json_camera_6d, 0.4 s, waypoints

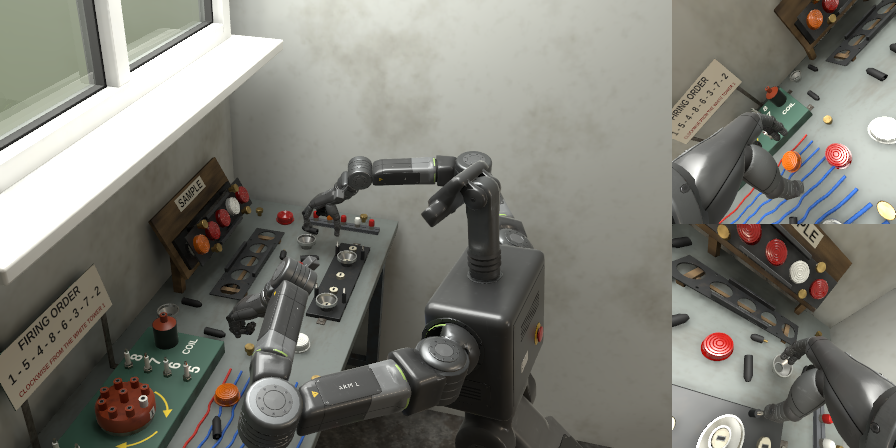R -39 14 2027, -1 87 50, -92 -21 34, 74, tips 15 2 125, 24 92 126, 6 91 125, -10 41 64, -22 40 58. L -170 243 1507, -2 86 50, 88 25 -40, 74, tips 15 -2 124, 24 -91 125, 6 -91 125, -10 -40 66, -21 -39 59. Base. Camera 1132, 2 -86 -51
{"right": {"position": [-0.039, 0.014, 2.027], "rotation": [-0.400, 0.452, -0.797, -0.916, -0.211, 0.340], "gripper": 0.074, "thumb": [0.015, 0.002, 0.125], "index": [0.024, 0.092, 0.126], "middle": [0.006, 0.091, 0.125], "ring": [-0.010, 0.041, 0.064], "little": [-0.022, 0.040, 0.058]}, "left": {"position": [-0.170, 0.243, 1.507], "rotation": [0.471, -0.437, 0.767, 0.882, 0.252, -0.399], "gripper": 0.074, "thumb": [0.015, -0.002, 0.124], "index": [0.024, -0.091, 0.125], "middle": [0.006, -0.091, 0.125], "ring": [-0.010, -0.040, 0.066], "little": [-0.021, -0.039, 0.059]}, "base": [0.000, 0.000, 0.000]}

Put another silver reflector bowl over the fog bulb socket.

{"right": {"position": [-0.087, 0.009, 2.074], "rotation": [-0.494, 0.434, -0.753, -0.869, -0.264, 0.418], "gripper": 0.074, "thumb": [0.015, 0.002, 0.125], "index": [0.024, 0.092, 0.126], "middle": [0.006, 0.091, 0.125], "ring": [-0.010, 0.041, 0.065], "little": [-0.022, 0.040, 0.059]}, "left": {"position": [-0.170, 0.242, 1.506], "rotation": [0.471, -0.438, 0.766, 0.882, 0.252, -0.398], "gripper": 0.074, "thumb": [0.016, -0.002, 0.124], "index": [0.024, -0.091, 0.125], "middle": [0.006, -0.091, 0.125], "ring": [-0.010, -0.040, 0.066], "little": [-0.021, -0.039, 0.059]}, "base": [0.000, 0.000, 0.000]}
